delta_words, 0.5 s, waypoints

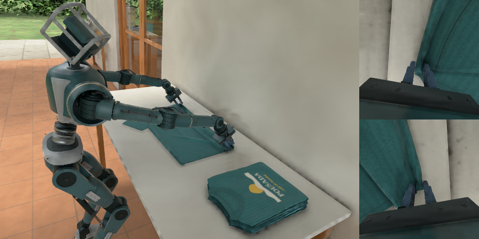R 326 728 1174, 52 80 29, 72 -59 36, 22. L 44 729 1720, 53 80 27, -70 60 -39, 22. Base. Camera 757, 3 45 89, 100 -6 0

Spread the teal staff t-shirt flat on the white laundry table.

R right 6 up 24 away 4 tipright 1 open 6 L right 7 up 24 away 4 tipaway 0 open 7 B500500500
